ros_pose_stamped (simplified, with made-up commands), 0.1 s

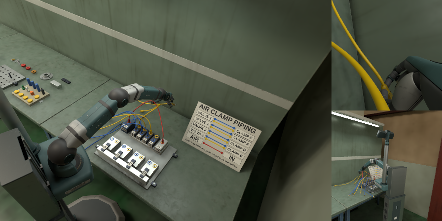R 836 158 134, 37 -34 -87, 70 71 2, 2, tips 18 33 108, 19 54 109, 7 46 62. Base. Camera 44 -645 1156, 48 53 -70, 79 -60 9
pose: {position: {x: 0.8358, y: 0.1579, z: 0.1339}, orientation: {x: 0.370, y: 0.892, z: -0.088, w: 0.244}}
gripper: {position: 0.0023}
thumb: {thumb_x: 0.0182, thumb_y: 0.0327, thumb_z: 0.1077}
index: {index_x: 0.0192, index_y: 0.0542, index_z: 0.1091}
middle: {middle_x: 0.0068, middle_y: 0.0457, middle_z: 0.0617}
base: {forward: 0.0000, left: 0.0000, turn_left: 0.000}

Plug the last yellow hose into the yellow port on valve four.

pose: {position: {x: 0.8310, y: 0.1567, z: 0.1541}, orientation: {x: 0.427, y: 0.879, z: -0.065, w: 0.203}}
gripper: {position: 0.0000}
thumb: {thumb_x: 0.0193, thumb_y: 0.0467, thumb_z: 0.0987}
index: {index_x: 0.0223, index_y: 0.0377, index_z: 0.0981}
middle: {middle_x: 0.0068, middle_y: 0.0447, middle_z: 0.0628}
